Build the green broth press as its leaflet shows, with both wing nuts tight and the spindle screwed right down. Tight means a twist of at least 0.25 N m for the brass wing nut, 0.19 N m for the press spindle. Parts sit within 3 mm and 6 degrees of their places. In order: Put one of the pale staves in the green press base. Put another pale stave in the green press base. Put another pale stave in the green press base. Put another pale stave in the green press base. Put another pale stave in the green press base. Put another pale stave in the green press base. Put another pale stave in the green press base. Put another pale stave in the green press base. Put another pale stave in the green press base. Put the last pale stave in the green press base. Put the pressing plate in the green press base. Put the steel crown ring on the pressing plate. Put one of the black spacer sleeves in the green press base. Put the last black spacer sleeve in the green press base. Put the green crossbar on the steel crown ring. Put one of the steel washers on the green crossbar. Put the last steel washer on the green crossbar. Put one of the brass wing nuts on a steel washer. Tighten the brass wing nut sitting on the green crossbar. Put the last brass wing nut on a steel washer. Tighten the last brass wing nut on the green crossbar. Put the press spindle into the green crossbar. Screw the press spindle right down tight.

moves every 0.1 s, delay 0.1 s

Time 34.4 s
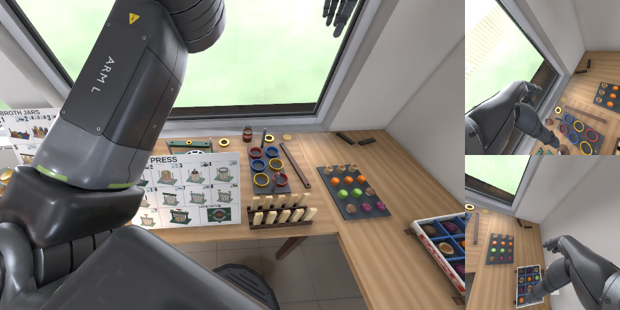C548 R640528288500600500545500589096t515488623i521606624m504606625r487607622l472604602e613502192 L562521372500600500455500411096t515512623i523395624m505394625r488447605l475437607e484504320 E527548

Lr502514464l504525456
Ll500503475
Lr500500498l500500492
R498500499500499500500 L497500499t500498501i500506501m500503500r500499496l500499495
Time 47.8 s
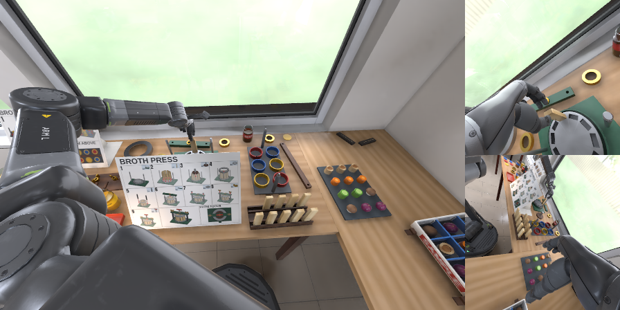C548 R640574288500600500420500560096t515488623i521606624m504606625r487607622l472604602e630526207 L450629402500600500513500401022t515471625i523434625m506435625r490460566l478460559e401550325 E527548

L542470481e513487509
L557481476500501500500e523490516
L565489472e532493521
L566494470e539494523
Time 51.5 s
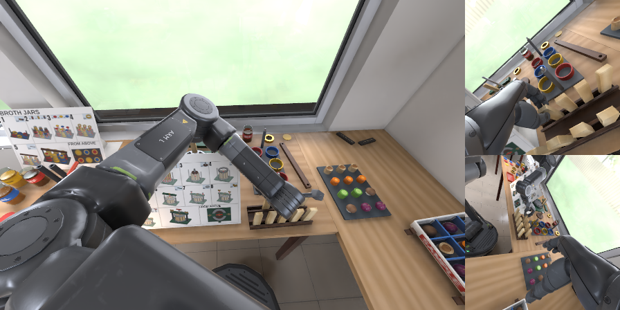C548 R640575288500600500420500560096t515488623i521606624m504606625r487607622l472604602e629526207 L534643326500600500508500400009t515465626i524440626m506441626r490460566l479461560e475563340 E527548

Lt501488496i499503499m500505498r500500498l500500498
Lt502483495i499504498m500508497r500500497
Lt502483494i499506497m499508496l501500497
L499495499i499507497m499509496r500500497
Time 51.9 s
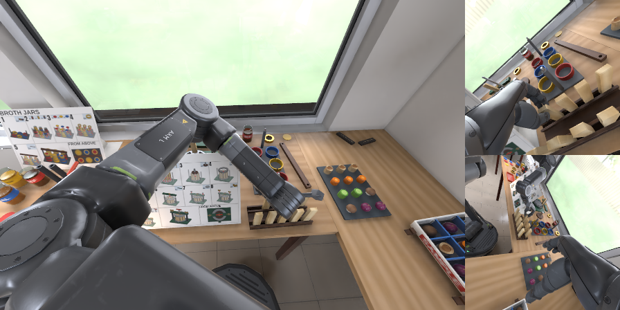C548 R640575288500600500420500560096t515488623i521606624m504606625r487607622l472604602e629527207 L534643326500600500508500400008t515463625i524440625m507441626r490460564l479461558e475563340 E527548

L499489499r500500497l501499497
L499480500r500500497
L497472502
L491462511500503500500t501485495r500500497l500500498e482473507
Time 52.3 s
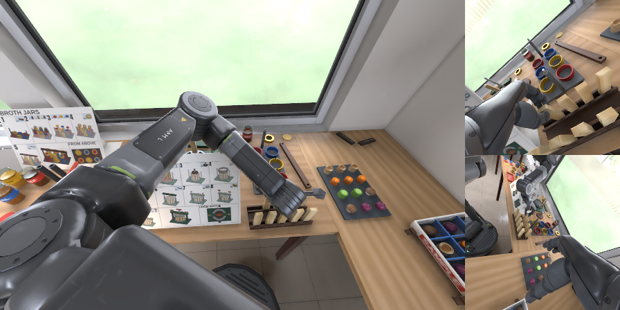C548 R640575288500600500420500560096t515488623i521606624m504606625r487607622l472604602e629526207 L534638326500600500508500400007t515463625i524440625m506441626r490460560l479460555e474560340 E527548

L485454522500506500500e468464509
Re500500500 L479448531500508500500e454458508
L476445536500510500500r499499498l500499498e445458505
L474445538500510500500e442463500
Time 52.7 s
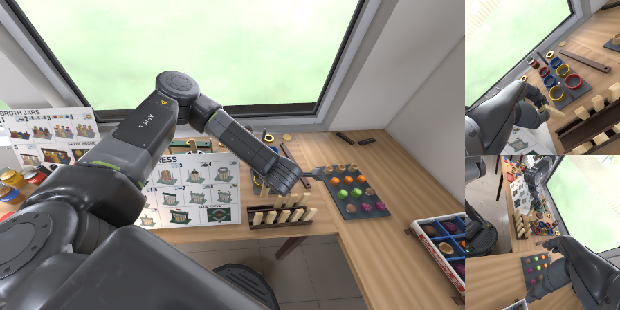C548 R640575288500600500420500560096t515488623i521606624m504606625r487607622l472604602e629527207 L528621335500600500500500400007t515463625i524440625m506441626r491460558l479460553e457545343 E527548

L474445537500510500500e442468495
L472450537500510500500r500498499l500499499e442475491
L469456539500511500500e443482487
L463466541500511500500
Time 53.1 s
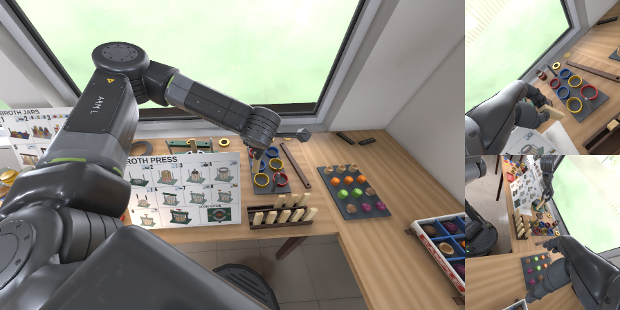C548 R640575288500600500420500560096t515488623i521606624m504606625r487607622l472604602e629527207 L518600350500600500486500401007t515463625i524440625m506441626r490458556l478459551e434534340 E527548

L457475542500510500500
L451486544500510500500
L447493545500510500500
L445499544500511500500e454513476
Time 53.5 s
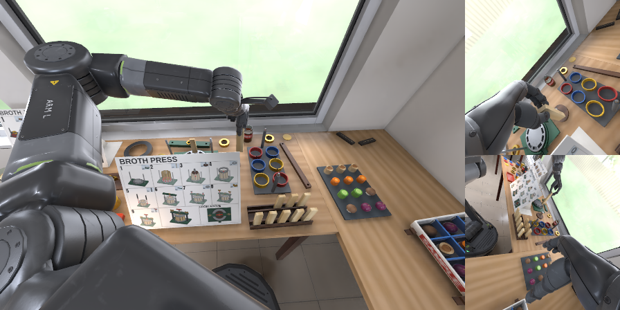C548 R640575288500600500420500560096t515488623i521606624m504606625r487607622l472604602e629527207 L501592367500600499472500404007t515463625i524440625m506441626r490457556l478458551e412537332 E527548

L445500544501511500500e460512476
L445503543501510500500e467512478
L444507542501510500500e472514480
L444514539500510500500e479513484
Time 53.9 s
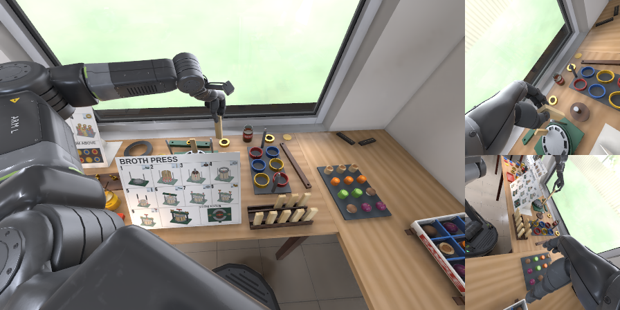C548 R640574288500600500420500560096t515488623i521606624m504606625r487607622l472604602e629526207 L480592385500600499459500409007t515463625i524440625m506441626r490457556l478458551e399542323 E527548

L447519536501510500500
L458526527501508500500
L469532519501506500500
L483539510
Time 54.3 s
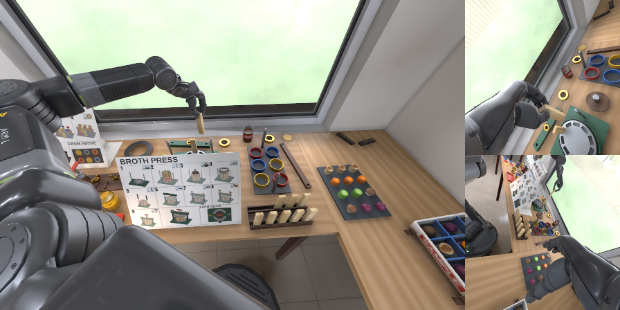C548 R640575288500600500420500560096t515488623i521606624m504606625r487607622l472604602e630527207 L461602398501600500448500415007t515463625i524440625m506441626r490457556l478458551e395547320 E527548

L493544504
L499548500
L500547499e507508508
L500542499e508507507
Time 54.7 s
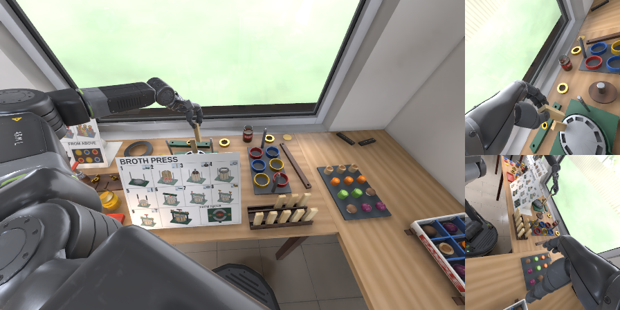C548 R640575288500600500420500560096t515488623i521606624m504606625r487607622l472604602e630527207 L458620400500600500446500416007t515463625i524440625m506441626r490457556l478458551e397551322 E527548

L499536499e508507507
L500525499
L500515499
L500507499
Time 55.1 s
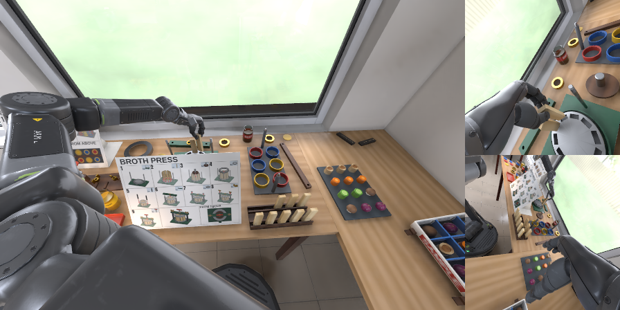C548 R640575288500600500420500560096t515488623i521606624m504606625r487607622l472604602e630527207 L458633400500600500446500416007t515463625i524440625m506441626r490457556l478458551e399553324 E527548

hold
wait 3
L500498499
hold
L501498499
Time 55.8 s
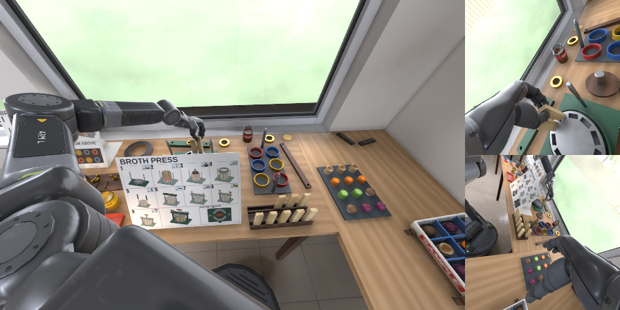C548 R640575288500600500420500560096t515488623i521606624m504606625r487607622l472604602e630527207 L458634400500600500446500416007t515463625i524440625m506441626r490457556l478458551e399554324 E527548

hold
hold
hold
L499499499500501500500
L499499498500502500500
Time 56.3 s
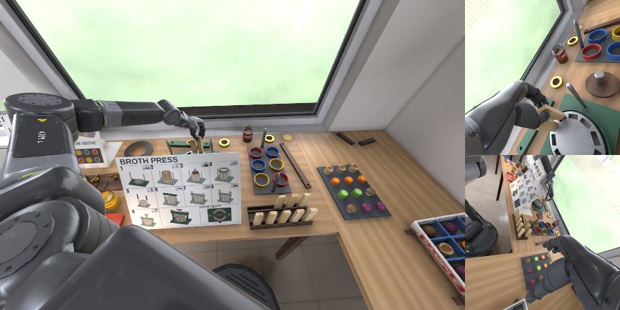C548 R640575288500600500420500560096t515488623i521606624m504606625r487607622l472604602e630527207 L459634400500600500446500416007t515463625i524440625m506441626r490457556l478458551e400554324 E527548

L499500498501503500500
L499502497501503500500
L498504497501503500500
L498505497501503500500
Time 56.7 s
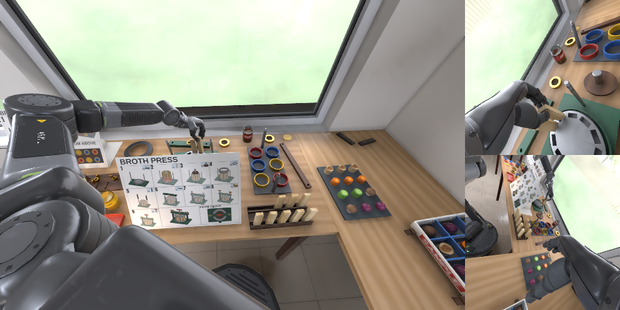C548 R640575288500600500420500560096t515488623i521606624m504606625r487607622l472604602e630527207 L458635399500600501443501418007t515463625i524440625m506441626r490457556l478458551e399554324 E527548

L499505499
L500505499
L500505499
L500506499
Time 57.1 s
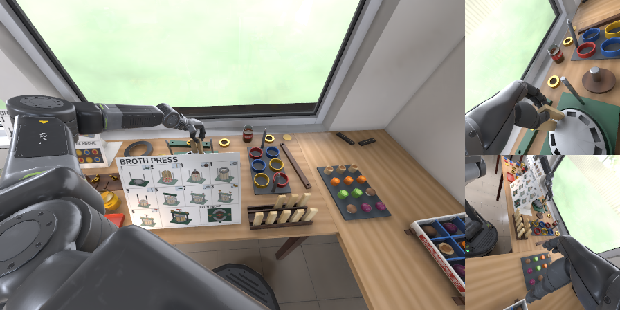C548 R640575288500600500420500560096t515488623i521606624m504606625r487607622l472604602e630527207 L458637399500600502441501419007t515463625i524440625m506441626r490457556l478458551e399555324 E527548

L500505499
L500505499
L499503499
L499502499
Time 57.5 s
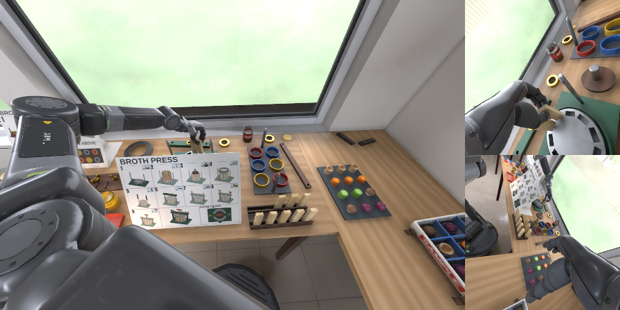C548 R640575288500600500420500560096t515488623i521606624m504606625r487607622l472604602e630527207 L458640399500600502441501419007t515463625i524440625m506441626r490457556l478458551e400556325 E527548

L499501499
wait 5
L500500499
hold
hold
Lt500493498i499504499m500505498
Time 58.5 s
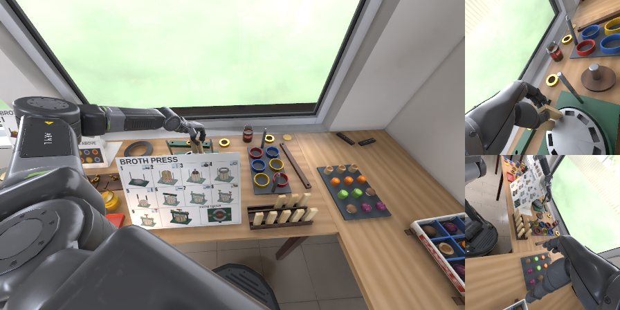C548 R640575288500600500420500560096t515488623i521606624m504606625r487607622l472604602e630527207 L458640399500600502441502419008t515464625i523440625m506441626r490457556l478458551e400556325 E527548

Lt501500500i500500501m500501500
Lt500501500i500499500m500499500
Lt500501500i500498500m500498500
Lt500501500i500498500m500497500
Lt500502500i500497500m500497500
Lt500507500i500494500m500495500r500500503l500501503
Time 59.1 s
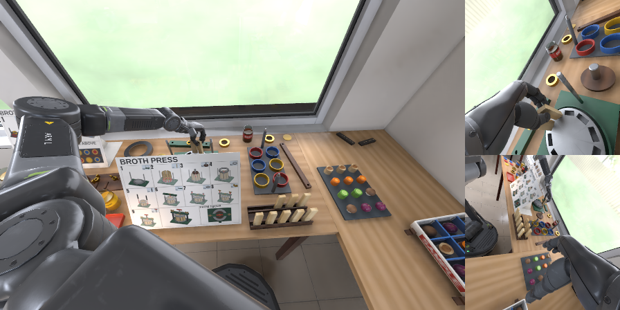C548 R640575288500600500420500560096t515488623i521606624m504606625r487607622l472604602e630527207 L458641399500600502441501419013t515466625i523438626m506439626r490457556l478458551e400556325 E527548

Li500496500r500501504
Lt500504499i500499500r500502507l501502506
Ll500501504
Lr500500503l500500503
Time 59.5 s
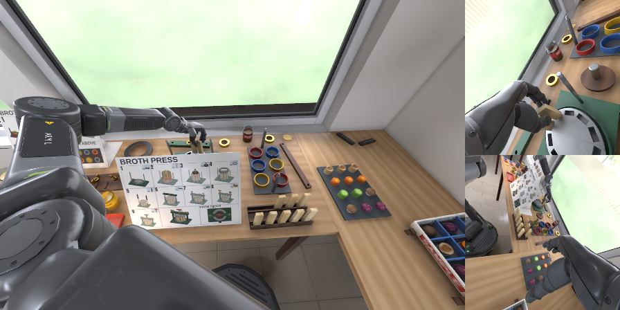C548 R640575288500600500420500560096t515488623i521606624m504606625r487607622l472604602e630527207 L458641399500600502441501419023t515472624i523434625m506434626r490459562l479460556e400556325 E527548

Lm500500499r500500502l500500502
L499493500r500500502
L499483499
L504469498500499500500r500500502l501500501
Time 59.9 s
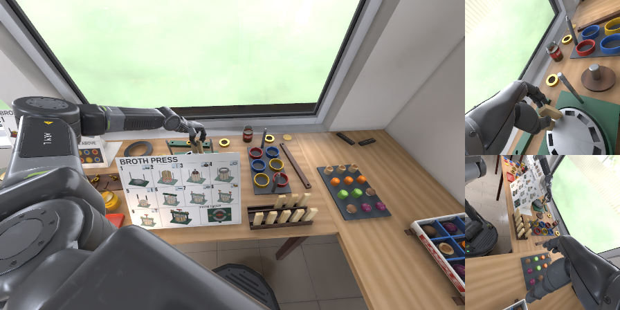C548 R640575288500600500420500560096t515488623i521606624m504606625r487607622l472604602e630527207 L458638399500600502441501419022t515472624i523435625m506434625r490459565l478461558e399555324 E527548

L513457496500497500500
L527453492500495500500t500501500i500499500m500499500e500485501
L543457487500492501500e510485507
L555464483500490501500e519486515
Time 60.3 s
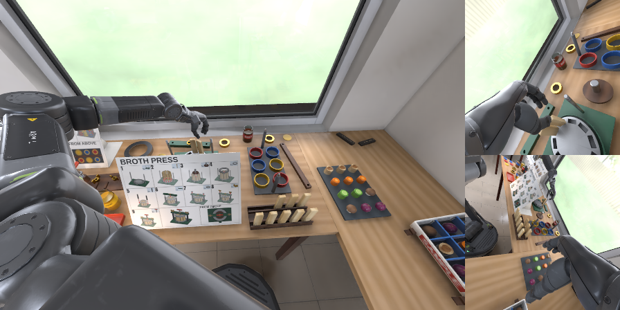C548 R640575288500600500420500560096t515488623i521606624m504606625r487607622l472604602e630527207 L468622396500600502447502415024t515472624i523434625m506434625r490459566l479461559e400550324 E527548

L558471479500489500500e524490518
L559476473500488500500e529490520
L557485467500488500500e534491521
L557492461500488500500e539494522
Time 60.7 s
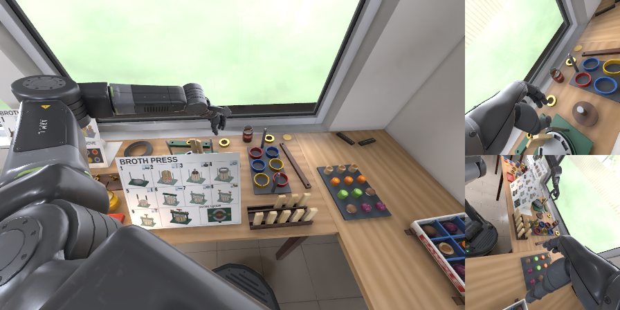C548 R640575288500600500420500560096t515488623i521606624m504606625r487607622l472604602e629527207 L491613386499600502461502408024t515473624i523434625m506433625r490459566l479461559e410546332 E527548

L555497458500489500500e546496522
L556499455500489499500e550495521
L554502454500488499500
L551506453499488500500
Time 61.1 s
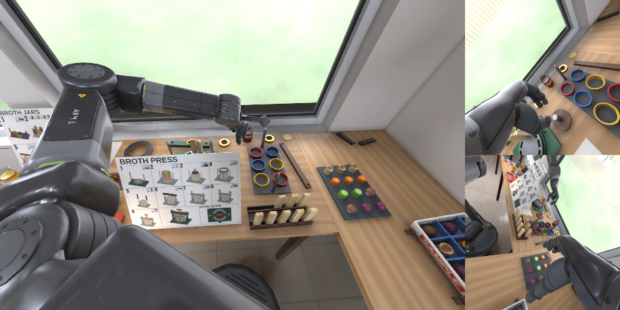C548 R640575288500600500420500560096t515488623i521606624m504606625r487607622l472604602e629527207 L512612370499600502475502403024t515473624i523434625m506433625r490459566l479461559e429544340 E527548

L548510452499488500500e565505512
Re500500500 L544516450499489500500
L539522449500489500500
L536523448499489499500
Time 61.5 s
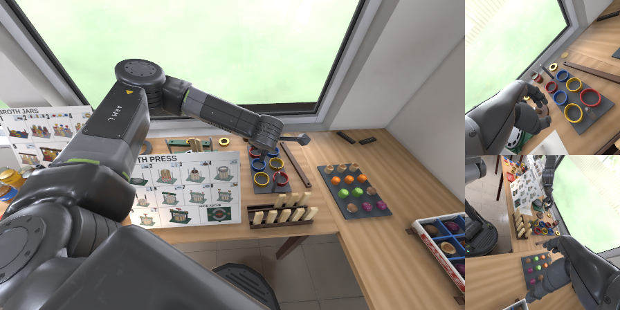C548 R640574288500600500420500560096t515488623i521606624m504606625r487607622l472604602e629526207 L530618350499600502491501400024t515473624i523434625m506433625r490459566l479461559e454547343 E527548

L534529446499489499500
L531528450499489499500
L527529456500491500500
L519526470500494500500
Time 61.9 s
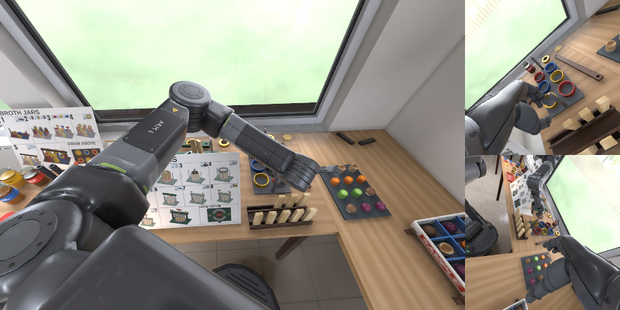C548 R640575288500600500420500560096t515488623i521606624m504606625r487607622l472604602e629526207 L543630331499600500506500400024t515473624i523434625m506433625r490459566l479461559e477559339 E527548

L508520485
L500513496e506506497
L498506500
hold
